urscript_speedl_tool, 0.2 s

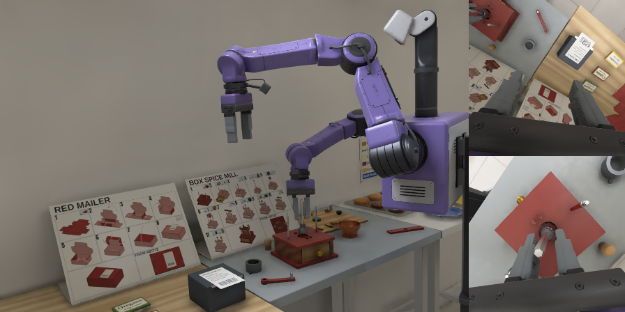R 202 429 1417, -3 95 -32, -99 0 11, 26. L 8 127 1232, 2 100 -1, -54 0 -84, 68. Base. Camera 568, -1 15 99, 100 7 0

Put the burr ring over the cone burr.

speedl(in_tool([0.074, -0.003, -0.219, 0.00, 0.00, 0.00]), a=5) # right
rq_move(183) # right
speedl(in_tool([-0.021, -0.042, 0.232, 0.04, 0.23, -0.93]), a=5) # left
rq_move(71) # left
set_base([0.000, 0.000, 0.00])
